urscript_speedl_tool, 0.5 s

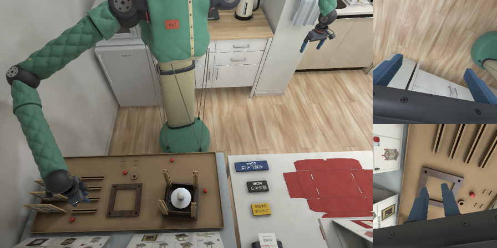R -484 925 253, 4 100 -1, -50 2 86, 24. L 778 830 1158, 0 100 0, -97 0 -24, 110. Base. Camera 1146, -3 82 57, 100 3 0

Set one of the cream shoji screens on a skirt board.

speedl(in_tool([0.248, 0.116, -0.010, -0.02, 0.03, 0.54]), a=5) # right
rq_move(200) # right
speedl(in_tool([0.000, 0.001, -0.001, 0.00, 0.00, 0.00]), a=5) # left
rq_move(0) # left
set_base([0.000, 0.000, 0.000])
